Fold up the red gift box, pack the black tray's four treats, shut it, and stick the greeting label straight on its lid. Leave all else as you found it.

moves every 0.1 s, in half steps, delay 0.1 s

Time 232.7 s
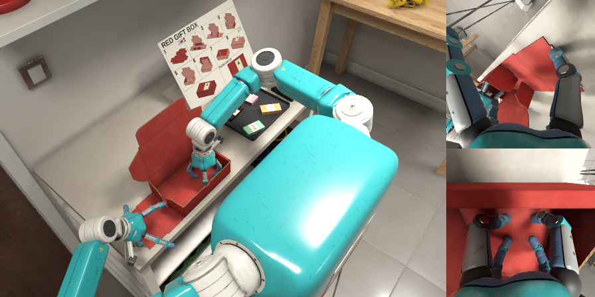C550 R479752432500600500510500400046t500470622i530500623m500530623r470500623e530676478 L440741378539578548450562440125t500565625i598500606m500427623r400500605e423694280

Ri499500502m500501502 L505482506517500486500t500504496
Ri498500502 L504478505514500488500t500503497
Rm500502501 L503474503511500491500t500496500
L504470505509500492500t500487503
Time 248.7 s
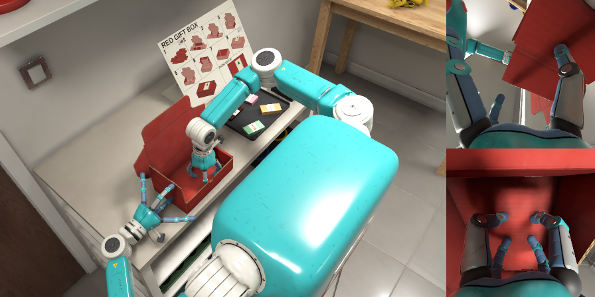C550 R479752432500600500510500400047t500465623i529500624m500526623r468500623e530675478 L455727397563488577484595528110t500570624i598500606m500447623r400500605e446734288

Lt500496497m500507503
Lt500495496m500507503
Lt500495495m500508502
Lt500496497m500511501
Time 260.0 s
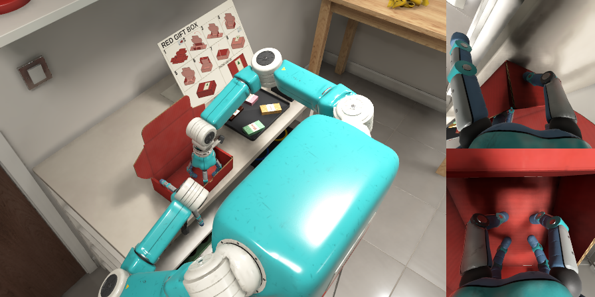C550 R479752432500600500510500400047t500465623i528500624m500526623r467500624e530675478 L460747401474587541432514428017t500514622i590500614m500484624r410500614e434725324

Li494500504r506500504
Li494500504
Li495500503r506500504
hold
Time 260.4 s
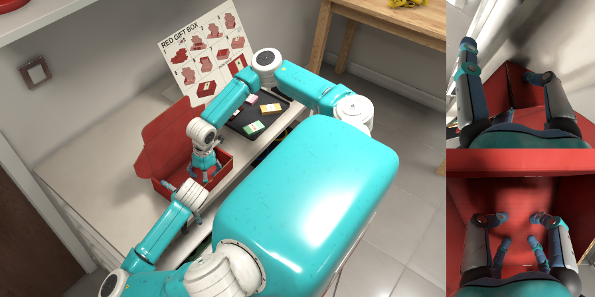C550 R479752432500600500510500400047t500465623i528500624m500526623r467500624e530675478 L460747401474587541432514428017t500514622i583500618m500484624r413500616e434725324

Lt500485491i499500500m500529482r504500503
L497506497503500503500t500476484m500539469r502500501
L497508497505498506500t500472479i499500500m500543461
L499506496502498506500i497500501r501500501
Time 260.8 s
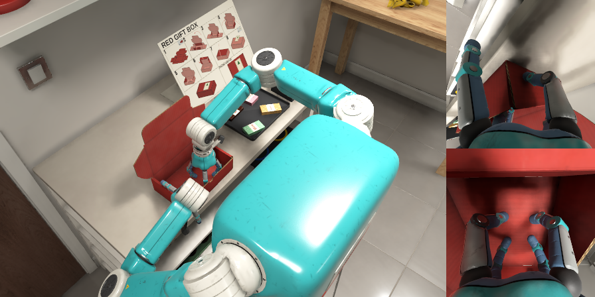C550 R479752432500600500510500400047t500465623i528500624m500526623r467500624e530675478 L460747401473586543432514428016t500514622i580500620m500484624r414500617e434726324

Li496500502
hold
hold
hold
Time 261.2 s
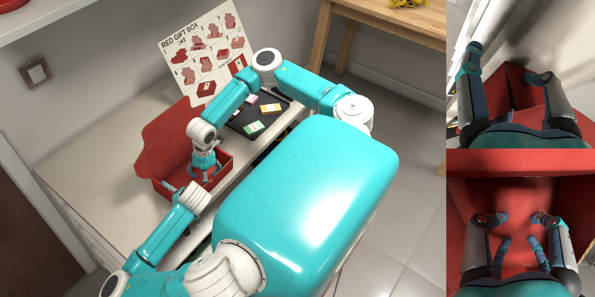C550 R479752432500600500510500400047t500465623i528500624m500526623r467500624e530675478 L460747401470584544432513428015t500513622i577500621m500484624r415500618e435726323

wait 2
Lt500487499i512500492m500511498r490500492
Li516500490r487500490
L499506498i517500489m500512497r488500490
Lt500488497i514500490m500516495
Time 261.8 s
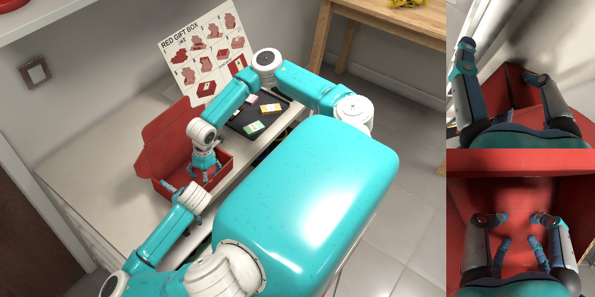C550 R479752432500600500510500400047t500465623i528500624m500526623r467500624e530675478 L460747400470585544432513428017t500512625i588500615m500481627r408500613e435726323

Lr497500497
L500510503499502498500t500488497m500516495r499500499
Li502500498
Lt500487496i502500498m500515495
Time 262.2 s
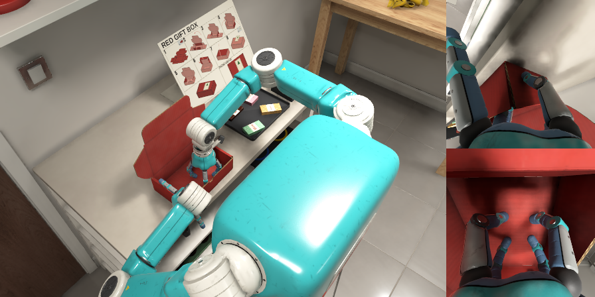C550 R479752432500600500510500400047t500465623i528500624m500526623r467500624e530675478 L460747400470585544432513428017t500511627i597500607m500481627r406500610e434726323

hold
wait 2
L498508504497502497500
L498504504496502495500
L498500504
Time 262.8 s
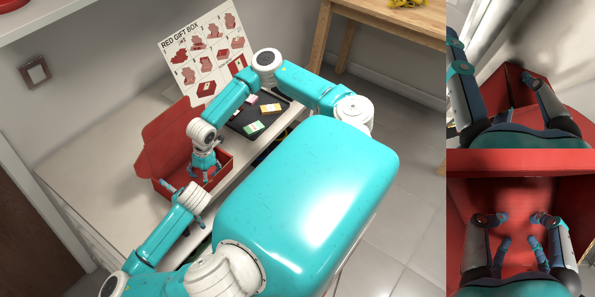C550 R479752432500600500510500400047t500465623i528500624m500526623r467500624e530675478 L460746400470585543432513428017t500510628i599500606m500480628r406500611e434726323

L498498504497500497500
L498498504497500497500
hold
hold
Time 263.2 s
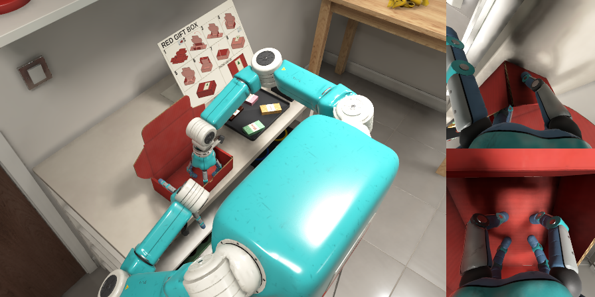C550 R479752432500600500510500400047t500465623i528500624m500526623r467500624e530675478 L460746400472587541432513428017t500510628i599500606m500480628r406500611e434725324

hold
hold
L498498504504502499500t500477487i496500504m500531484r499500499
L500496503509504498500t500466476i494500506m500545467r501500501
L498496501512506498500t500458465i493500506m500553450r504500503
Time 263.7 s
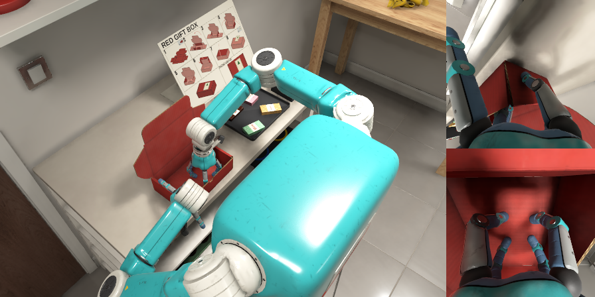C550 R479752432500600500510500400047t500465623i528500624m500526623r467500624e530675478 L460746400473586543432514428016t500510628i598500607m500480628r406500611e434725323

L500494503512506498500t500460466i494500505r506500504
L500492503510506497500i495500504m500550452r506500504
L504488505510506497500t500464469i495500504m500542460r506500504
L504488505i495500504m500542459r506500504
